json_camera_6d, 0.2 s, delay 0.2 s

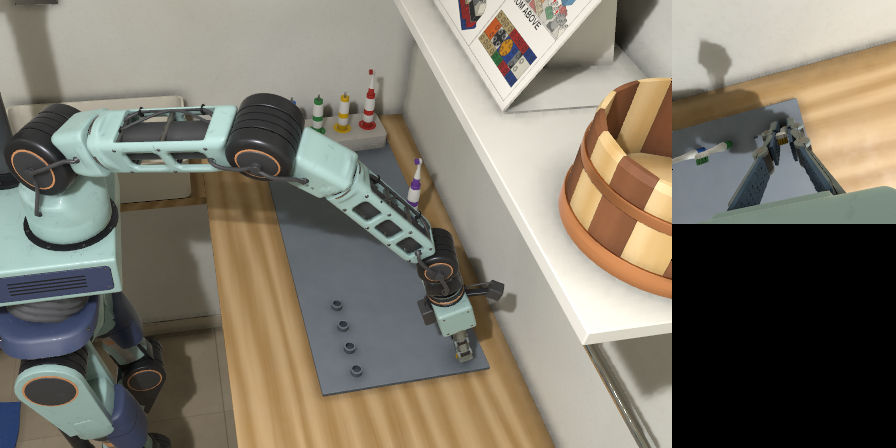R 233 229 1369, 27 64 72, 22 69 -69, 13. Base. Camera 1132, 6 -72 -69
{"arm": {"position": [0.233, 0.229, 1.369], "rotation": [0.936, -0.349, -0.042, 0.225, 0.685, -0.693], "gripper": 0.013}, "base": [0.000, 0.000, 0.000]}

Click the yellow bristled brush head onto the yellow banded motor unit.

{"arm": {"position": [0.233, 0.215, 1.358], "rotation": [0.936, -0.349, -0.042, 0.225, 0.685, -0.693], "gripper": 0.000}, "base": [0.000, 0.000, 0.000]}
